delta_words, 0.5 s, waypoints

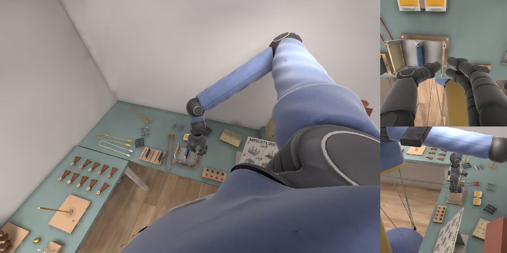R 42 794 407, 2 100 -2, 96 -3 -28, 11, tips 0 -17 177, 15 16 178, -15 16 178. Base. Camera 936, 0 79 61, 100 0 0

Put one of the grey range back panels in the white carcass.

R left 72 up 21 away 4 tipaway 0 open 1t500501500i500499500m500500500 B500500500
